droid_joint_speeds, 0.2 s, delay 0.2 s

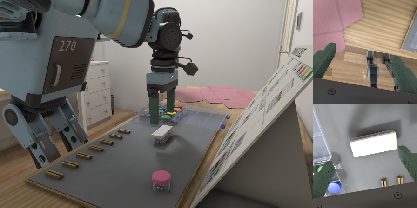R joints 118 37 -113 88 -85 70 -123, 546 -226 79, -1 1 -100, -13 -99 -1, 104. L joints 118 46 -96 112 90 -85 56, 472 205 170, 6 -1 -100, -15 -99 0, 90. Torso joints 440. Base. Camera 698 -790 265, -28 92 -26, 96 29 0

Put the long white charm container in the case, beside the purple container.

[-0.01, 0.02, 0.00, -0.01, 0.00, 0.00, -0.02, 0.05, 0.00, 0.00, 0.00, 0.00, 0.00, 0.00, 0.00, 0.18, 0.000, 0.000, 0.000, 0.00]
